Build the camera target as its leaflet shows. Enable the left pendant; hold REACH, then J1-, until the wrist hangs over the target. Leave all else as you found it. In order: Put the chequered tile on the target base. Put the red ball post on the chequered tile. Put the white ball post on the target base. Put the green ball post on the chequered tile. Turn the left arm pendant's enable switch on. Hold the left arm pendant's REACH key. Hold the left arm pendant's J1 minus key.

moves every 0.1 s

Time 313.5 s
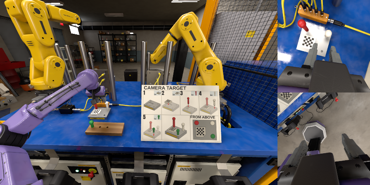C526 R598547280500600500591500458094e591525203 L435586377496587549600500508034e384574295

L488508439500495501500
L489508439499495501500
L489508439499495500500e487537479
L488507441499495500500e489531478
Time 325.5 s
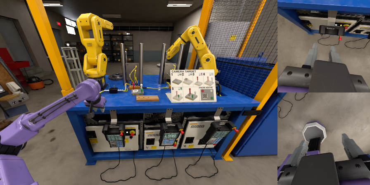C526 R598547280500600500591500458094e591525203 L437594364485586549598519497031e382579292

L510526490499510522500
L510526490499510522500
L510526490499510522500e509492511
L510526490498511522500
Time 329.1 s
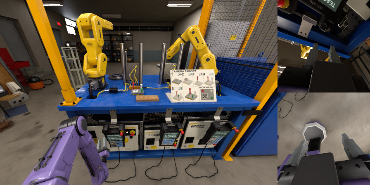C526 R598546280500600500591500458094e591525203 L428662366477486596407531482031e424588324

L492523505499510521503
L492523504499511522500
L493522504498510521500
L495516502499507515500
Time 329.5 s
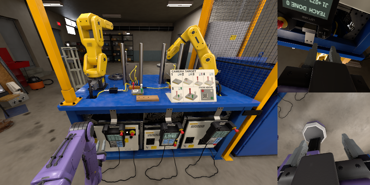C526 R598546280500600500591500458094e591525203 L425670367493483598400507494034e430596325

hold
hold
L500500500
hold
hold
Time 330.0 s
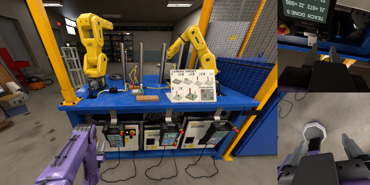C526 R598546280500600500591500458094e591525203 L424672368497483598400500497034e432598325

L499499516
L498497532
L499496542499500500500
L499495541e523495502
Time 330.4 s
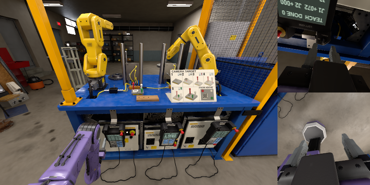C526 R598546280500600500591500458094e591525203 L424671376497483599400500497034e438598325

L499495535e515496501
L499496527
L500498517
L500499508
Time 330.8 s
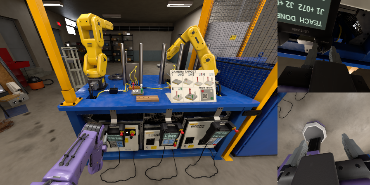C526 R598547280500600500591500458094e592525203 L424671386497484599400500497034e442598326

hold
L500499500500499500466
hold
hold
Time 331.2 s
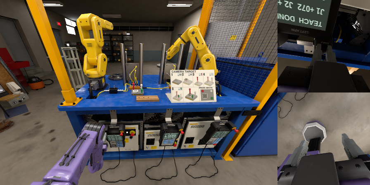C526 R598547280500600500591500458094e592525203 L424671386496484599400500496005e442597326

hold
hold
hold
L500500500499497521500
L500500500498493543500
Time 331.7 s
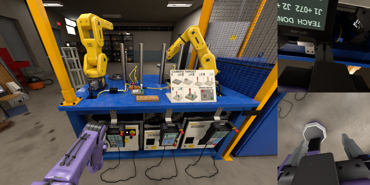C526 R598547280500600500591500458094e592525203 L424670386497484599401488495006e443598326

L500500500498490560500e531509497
L500500500497489566500
L500500500497489567500e529509495
L500500500497489568500
